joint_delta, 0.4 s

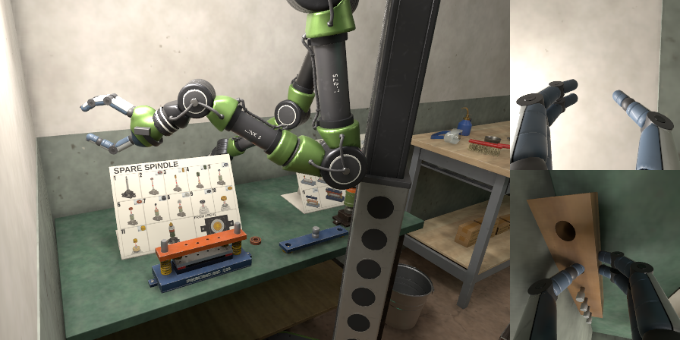R joints 14 11 51 -48 -17 -107, 572 -353 820, 27 4 -96, -73 66 -18, 15, tips 0 -20 145, 12 12 146, -12 11 146. L joints 17 -20 139 0 -66 0, 512 354 1285, 96 29 4, 4 1 -100, 50, tips 0 35 145, 12 -33 146, -12 -33 147. Torso joints 837. Base. Camera -31 983 1489, 25 -90 -37, -96 -28 4

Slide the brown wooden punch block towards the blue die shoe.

R497463549516491487485t500514495i500489496m500489495 L501499501500501499501t500500500i500500500m500499500 B500500500
